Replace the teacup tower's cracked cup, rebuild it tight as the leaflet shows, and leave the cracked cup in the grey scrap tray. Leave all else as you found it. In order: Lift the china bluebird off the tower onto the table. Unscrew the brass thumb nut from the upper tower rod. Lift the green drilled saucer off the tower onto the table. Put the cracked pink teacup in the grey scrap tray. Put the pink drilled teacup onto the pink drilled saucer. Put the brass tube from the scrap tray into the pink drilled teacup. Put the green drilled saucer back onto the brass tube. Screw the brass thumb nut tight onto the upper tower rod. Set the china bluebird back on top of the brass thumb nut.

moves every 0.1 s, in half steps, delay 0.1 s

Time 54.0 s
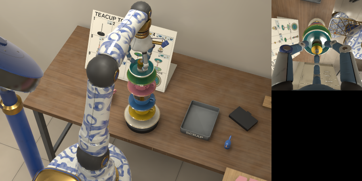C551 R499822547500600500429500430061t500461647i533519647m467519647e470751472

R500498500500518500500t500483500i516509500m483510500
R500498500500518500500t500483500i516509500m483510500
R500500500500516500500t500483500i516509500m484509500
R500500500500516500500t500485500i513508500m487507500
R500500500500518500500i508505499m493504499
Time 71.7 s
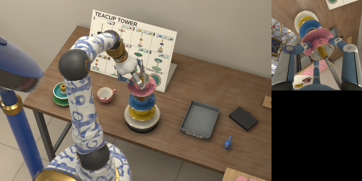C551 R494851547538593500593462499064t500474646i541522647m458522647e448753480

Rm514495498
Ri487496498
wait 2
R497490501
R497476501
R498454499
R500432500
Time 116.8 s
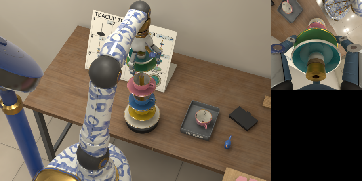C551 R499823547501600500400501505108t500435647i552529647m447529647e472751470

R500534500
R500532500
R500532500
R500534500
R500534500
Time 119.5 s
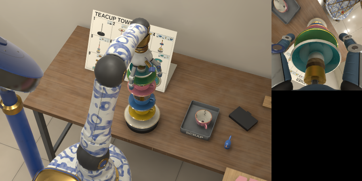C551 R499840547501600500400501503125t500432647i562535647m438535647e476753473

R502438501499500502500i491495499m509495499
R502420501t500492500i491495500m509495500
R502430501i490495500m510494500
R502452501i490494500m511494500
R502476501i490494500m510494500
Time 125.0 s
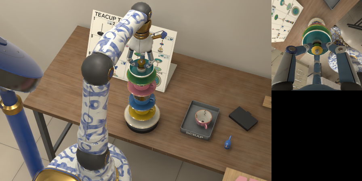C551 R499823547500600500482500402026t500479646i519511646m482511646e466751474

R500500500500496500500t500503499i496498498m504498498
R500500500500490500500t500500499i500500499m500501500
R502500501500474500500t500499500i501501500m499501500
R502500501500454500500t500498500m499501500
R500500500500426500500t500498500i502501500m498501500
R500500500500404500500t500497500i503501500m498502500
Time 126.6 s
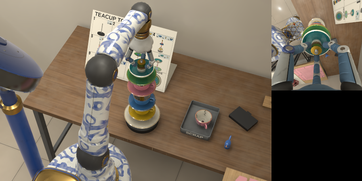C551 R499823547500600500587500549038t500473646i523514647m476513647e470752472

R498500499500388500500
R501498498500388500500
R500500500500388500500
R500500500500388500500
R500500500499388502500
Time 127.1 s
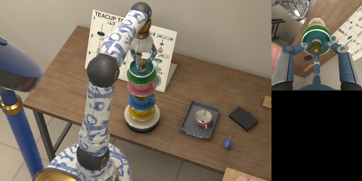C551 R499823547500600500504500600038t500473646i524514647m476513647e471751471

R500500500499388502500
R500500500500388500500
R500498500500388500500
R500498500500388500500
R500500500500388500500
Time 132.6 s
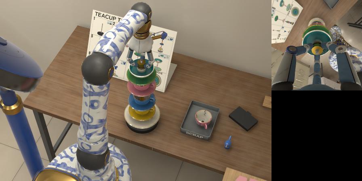C551 R499824547500600500480500402026t500480646i520511646m482512646e466751474

R501498498500488500500t500499500i500499500m500501500
R500500500500470500500t500499500i501500500m499501500
R500500500500450500500t500499500i502501500m499501500
R500500500500424500500t500498500i502501500m498501500
R500500500500400500500t500496500i503502500m497502500
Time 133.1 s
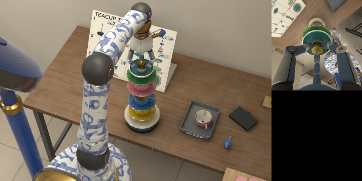C551 R499824547500600500507500400031t500478646i521512647m480513646e467751473

R500500500500388500500i502501500
R501500498500388500500t500497500m498501500
R500498500500388500500t500498500m499500500
R500498500500388500500i500501500
R500500500499388502500t500499500m499499500
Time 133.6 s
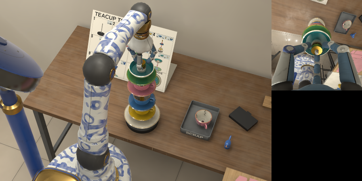C551 R499823547500600500588500452038t500473646i523513647m477514646e468751473

R500500500499388502500
R500500500500388500500
R500500500500388500500e512500495
R500500500499386502500
R503500499499388502500
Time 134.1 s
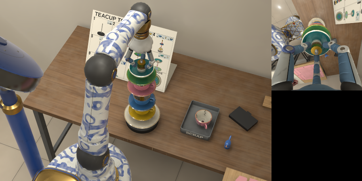C551 R499824547500600500587500550038t500473646i523514647m476513646e470751472

R500500500502388501500
R498498499502386501500
R500498500500388500500
R502500501500386500500
R500500500500388500500
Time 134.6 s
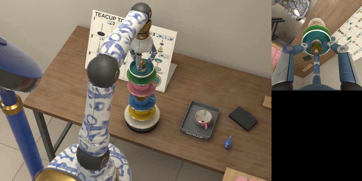C551 R499824547500600500503500600038t500473646i523514647m476513646e471751471

R500500500500388500500
R500500500500388500500
R500500500500388500500
R500498500500388500500
R498498499500388500500
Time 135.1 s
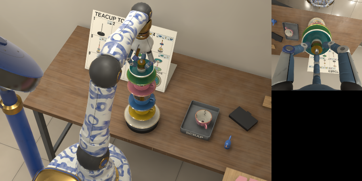C551 R499824547500600500416500554038t500473646i523514647m476513646e473752471

R500500500500388500500
R500500500500388500500
R500500500500388500500
R500500500500388500500
R501500498500388500500
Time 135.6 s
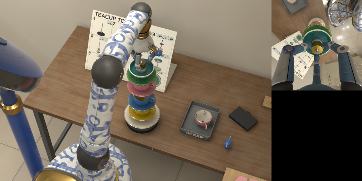C551 R499824547500600500410500457038t500473646i523514647m476513646e474752471

R500500500500394500500
R500498500502432501500
R500498500502476501500
R500500500500496500500
R500500500
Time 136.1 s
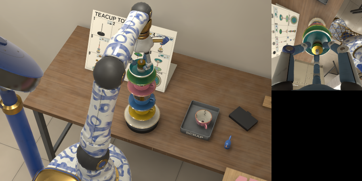C551 R499824547500600500451500413038t500473646i523514647m476513646e475752470

Rt500503500i497498500m502499500
R501500498500502500500t500505500i496497500m504498500
R500500500500504500500i496497500m504498500
R500500500500510500500t500505500i495497500m504498500
R500500500500516500500t500505500i499500500m504498500
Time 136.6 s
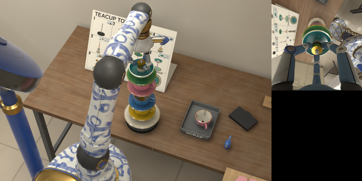C551 R499824547500600500449500414030t500477646i520512647m480512647e475752470

R500500500500532500500t500502500i498499499m501500500
R500500500500550500500t500503498i493496497m505497497
R498500499500578500500t500506496i488494494m509493495
R498500499500600500500t500507497
R500498500500608500500t500507497i488495495m509494496
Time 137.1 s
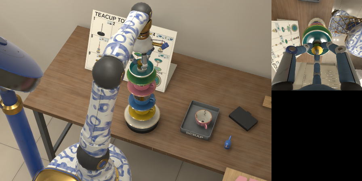C551 R499824547500600500415500447026t500479646i519510646m482511646e474752470

R499498502500610500500t500509497i487495495m510494496
R499498502500612500500t500510496i486494494m511493495
R499498502500612500500i485494493m512493494
R499498502498614499500
R500498500498614499500m511493494
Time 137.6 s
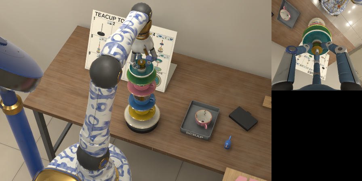C551 R499824547500600500410500543026t500479646i519510646m482510646e472752471

R499500502500612500500
R499498502500610500500
R499498502500610500500
R499498502500612500500
R499498502500612500500
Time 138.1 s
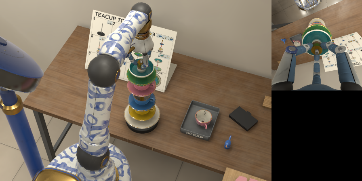C551 R499824547500600500489500599026t500479646i519509646m482510646e471751472

R499498502500612500500
R499498502501612498500
R499498502501614498500
R502498501500614500500e503500499
R502498501500612500500
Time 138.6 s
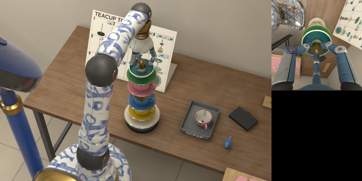C551 R499824547500600500579500562026t500479646i518510646m481510646e470751472

R502498501500612500500
R500498500501612498500
R500500500501612498500
R500498500500610500500
R500498500500610500500
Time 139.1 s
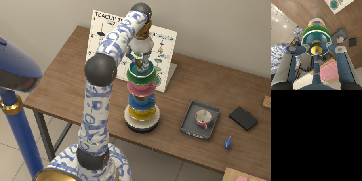C551 R499824547500600500594500465026t500479646i518510646m481510646e469751473

R500500500500612500500
R500498500501614498500
R500498500498612499500
R500498500500610500500t500510495i487493494m513493494
R500500500500606500500
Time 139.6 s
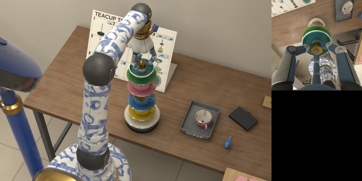C551 R499824547500600500521500402026t500480646i518510646m481510646e467751473

R500498500501568498500
hold
R500498500500504500500t500508497i488495495m510493495
Rt500506497i490496496m508494496
Rt500505498i493497497m506496497
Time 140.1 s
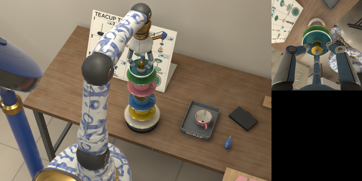C551 R499824547500600500480500402026t500480646i519510647m481511646e467751473

R500498500500496500500t500502499i498499499m502499499
R500498500500488500500t500499500i501500500m500501500
R500500500500470500500i501500500m499501500
R500500500500450500500t500498500i501500500m499501500
R500500500500422500500t500498500i502501500m498501500
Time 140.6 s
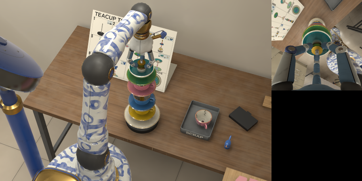C551 R499824547500600500496500400030t500478646i520512647m479512646e467751473

R500500500500402500500t500497500i503501500m498502500
R500500500500390500500
R500500500500388500500t500498500i502501500
R500498500500388500500t500498500m499500500
R500498500499386502500m499500500
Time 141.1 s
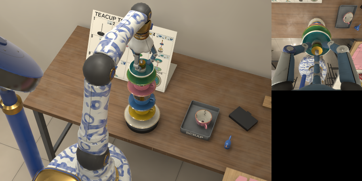C551 R499824547500600500576500435036t500475646i523513647m477513646e468751473

R500500500499386502500
R500500500500388500500
R501500498500388500500
R501500498500388500500
R500500500499388502500t500499500
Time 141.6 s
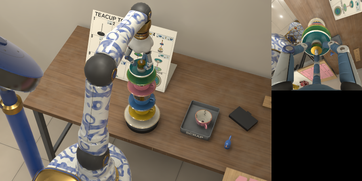C551 R499824547500600500595500532038t500473646i524513647m477513646e469751472

R499498502499388502500
R500500500500388500500
R500500500502388501500
R500498500500388500500
R500500500500388500500
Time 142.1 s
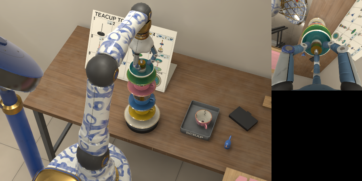C551 R499824547500600500523500597038t500472646i524513647m477513646e470751472

R500500500500386500500
R500500500500388500500e513502496
R500498500500388500500
R501500498500386500500
R500500500500386500500
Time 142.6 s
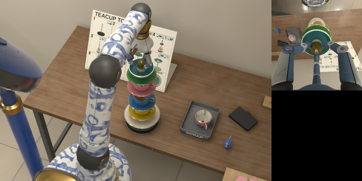C551 R499824547500600500429500570038t500472646i524513647m477513646e473752471

R500500500500388500500
R500498500500388500500
R500498500500388500500
R500500500500388500500
R500500500500388500500
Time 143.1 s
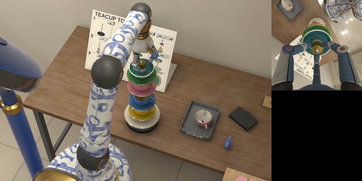C551 R499824547500600500403500476038t500472646i524513647m477513646e474752470

R500500500500388500500
R500500500500394500500
R500500500500432500500
R500500500500474500500
hold
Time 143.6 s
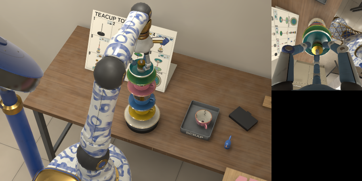C551 R499824547500600500450500413038t500472646i524513647m477513646e476752470

hold
R501498498500502500500t500504500i495497499m504498500
R501498498500504500500t500510500
R500500500500510500500t500509501i495498500m504498500
R500500500500516500500t500504500i500501500m504498500
R498500499500532500500t500501500i499500500m500499500
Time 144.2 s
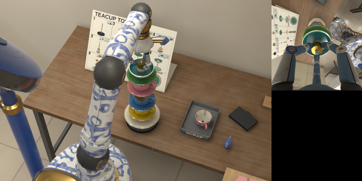C551 R499824547500600500446500416029t500479647i520512647m480512647e475752470

R498500499500552500500t500504498i493496497m505496498
R500500500500578500500t500509496i489493495m509494496
R500500500500598500500t500508496i491495496m508496496
R500500500500608500500t500508497i490495496m508495496
R500500500500612500500t500509496i488494495m509494495
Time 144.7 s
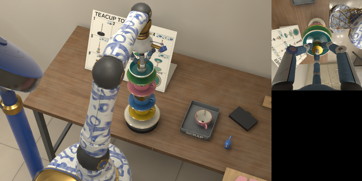C551 R499824547500600500406500465026t500480646i520511646m482511646e474752471

R500500500500612500500t500510496i487494494m510493495
R498500499500612500500t500511495i486493493m511493494
R498500499500612500500
R499500502500612500500i486493494
R499498502500610500500
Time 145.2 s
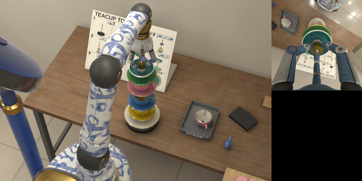C551 R499824547500600500421500561026t500480646i519510646m482510646e472752471

R499500502500612500500
R499500502500612500500
R499498502500612500500
R499500502500612500500
R499500502500610500500
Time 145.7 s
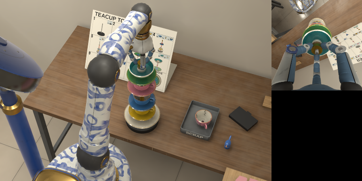C551 R499824547500600500510500599026t500479646i519510646m482510646e470752472

R499500502500610500500
R499500502500612500500
R499500502501612498500
R501500503501612498500
R501500503500614500500
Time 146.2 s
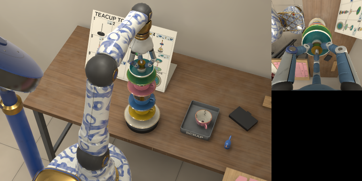C551 R499824547500600500589500545026t500480646i518510646m481510646e469751472

R501500503500612500500
R501500503500612500500
R502500501501610498500t500512495i489492494m512494495
R502500501501612498500
R502500501500612500500
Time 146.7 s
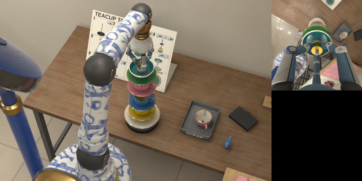C551 R499824547500600500585500448026t500480646i518511646m481510646e467751473

R502500501500612500500e502502501
R502500501498610499500
R502500501498612499500
R500500500500606500500
R500498500501566498500
